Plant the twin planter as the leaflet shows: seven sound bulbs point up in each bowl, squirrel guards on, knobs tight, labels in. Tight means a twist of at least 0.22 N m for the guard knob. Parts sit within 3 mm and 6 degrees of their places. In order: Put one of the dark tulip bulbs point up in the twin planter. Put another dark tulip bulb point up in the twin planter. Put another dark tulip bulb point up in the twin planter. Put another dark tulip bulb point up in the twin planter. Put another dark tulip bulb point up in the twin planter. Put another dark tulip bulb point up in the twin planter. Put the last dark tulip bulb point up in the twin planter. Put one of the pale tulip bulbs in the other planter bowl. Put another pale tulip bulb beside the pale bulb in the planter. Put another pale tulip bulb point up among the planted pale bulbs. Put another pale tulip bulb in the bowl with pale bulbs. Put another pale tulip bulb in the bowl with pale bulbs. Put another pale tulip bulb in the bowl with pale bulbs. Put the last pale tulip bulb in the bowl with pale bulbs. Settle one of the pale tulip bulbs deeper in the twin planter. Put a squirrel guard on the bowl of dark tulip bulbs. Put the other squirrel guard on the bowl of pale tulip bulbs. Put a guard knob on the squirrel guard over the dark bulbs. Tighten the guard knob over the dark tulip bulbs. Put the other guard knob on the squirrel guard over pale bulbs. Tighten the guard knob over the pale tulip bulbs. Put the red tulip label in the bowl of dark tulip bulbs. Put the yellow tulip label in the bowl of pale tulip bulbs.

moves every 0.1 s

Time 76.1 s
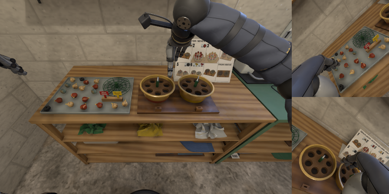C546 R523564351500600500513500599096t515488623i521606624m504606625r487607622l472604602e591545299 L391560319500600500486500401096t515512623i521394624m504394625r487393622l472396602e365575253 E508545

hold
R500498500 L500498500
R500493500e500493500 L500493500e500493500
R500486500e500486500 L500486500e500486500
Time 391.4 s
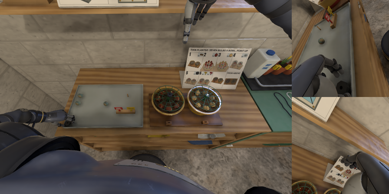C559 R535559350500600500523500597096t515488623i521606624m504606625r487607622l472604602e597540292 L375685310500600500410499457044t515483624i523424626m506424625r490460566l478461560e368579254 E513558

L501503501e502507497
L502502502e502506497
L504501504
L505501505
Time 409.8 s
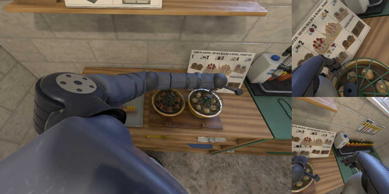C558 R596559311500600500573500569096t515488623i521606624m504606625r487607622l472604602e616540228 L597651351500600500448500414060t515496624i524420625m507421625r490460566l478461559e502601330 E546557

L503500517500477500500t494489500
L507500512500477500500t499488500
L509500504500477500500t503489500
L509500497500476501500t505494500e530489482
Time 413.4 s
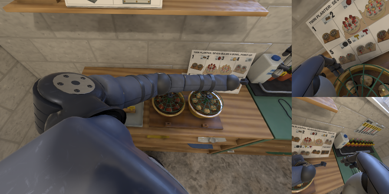C558 R596559311500600500573500569096t515488623i521606624m504606625r487607622l472604602e616540228 L593651355500600499509499400048t508483624i524420625m507421625r490460566l478461559e515597323 E546557

L516500501t509495500
L516500495t509500500
L514500490t508504501
L510501486t505507501
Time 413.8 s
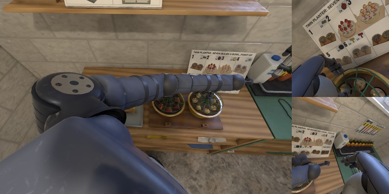C558 R596559310500600500573500569096t515488623i521606624m504606625r487607622l472604602e615540227 L598651354500600499510499400042t518477623i524420625m507421625r490460566l478461559e520594319 E546557

L504501483t502509501
L498501483t499510501
L493501485t496511501
L488501489t494510501
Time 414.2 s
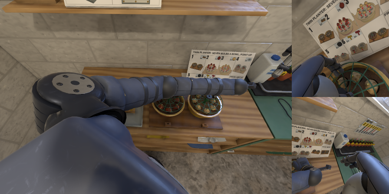C558 R596559311500600500573500569096t515488623i521606624m504606625r487607622l472604602e615540228 L598651348501600499510499400051t522486624i524420625m507421625r490460566l478461559e519596318 E546557

L489501489t492507500
L494502484t491503500
L499501486t493499500
L501500492t499496500
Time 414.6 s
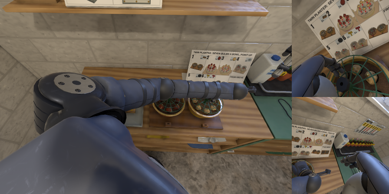C558 R596559310500600500573500569096t515488623i521606624m504606625r487607622l472604602e616540228 L596652343500600500510500400056t513491625i524420625m507421625r490460566l478461559e517599318 E546557

Lt501495500
Lt502496500
hold
L495499505
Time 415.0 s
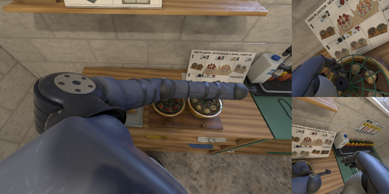C558 R596559310500600500573500569096t515488623i521606624m504606625r487607622l472604602e615540228 L596652343500600499509499400051t515486625i524420625m507421625r490460566l478461559e517599318 E546557

L488498513501500500500
L486498518e487499514
L491499518
L497499517
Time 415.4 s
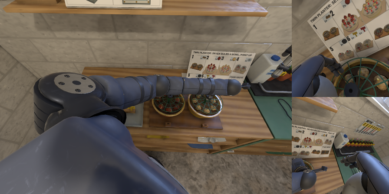C558 R596559311500600500573500569096t515488623i521606624m504606625r487607622l472604602e616540228 L592651349500600500509500400057t513492625i524420625m507421625r490460566l478461559e513599322 E546557

L500500517t502493500
L506500516t504491500
L511500513t507490500
L516499506t509492500
